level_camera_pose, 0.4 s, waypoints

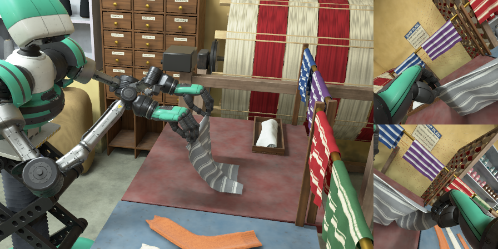R 30 510 1115, 52 85 -12, 82 -53 -20, 0, tips 14 43 122, 21 56 125, 4 56 125, -13 52 122, -28 54 109. L 82 510 1325, 52 85 -6, -85 52 11, 0, tips 15 -42 122, 21 -56 125, 4 -56 124, -12 -52 122, -28 -54 109. Base. Camera 1513, 1 39 92, 100 -3 0
R507628529552585488582447480000t500500500i500500500m500500500r500500500l500500500 L521627581552585494415552511000t500500500i500500500m500500500r500500500l500500500 B500500500

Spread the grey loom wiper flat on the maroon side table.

R495640531552584487582446480000t502505498i499496498m500499499 L508639583553584494416554511000t501496499i499504499m500501499l500499500
